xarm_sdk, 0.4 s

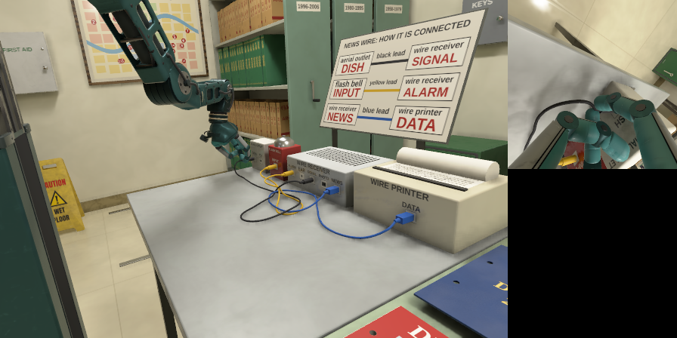R 466 299 42, 50 -1 -87, 87 0 50, 17, tips 0 29 103, 10 6 149, -9 5 149. Base. Camera 40 -635 298, 43 86 -27, 88 -47 -8
arm.set_servo_cartesian([466.1, 298.9, 42.4, 150.1, 0.2, 89.8])
arm.set_gripper_position(98)
arm.move_thumb(0.0, 28.6, 103.5)
arm.move_index(10.0, 5.7, 149.4)
arm.move_middle(-9.0, 5.2, 148.6)
base.move(0.0, 0.0, 0.0)

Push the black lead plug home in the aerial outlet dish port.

arm.set_servo_cartesian([471.2, 299.9, 40.3, 150.1, 0.2, 89.8])
arm.set_gripper_position(12)
arm.move_thumb(0.0, 28.9, 104.0)
arm.move_index(-3.1, -1.7, 141.6)
arm.move_middle(3.5, -2.5, 140.3)
base.move(-0.1, 0.0, 0.0)
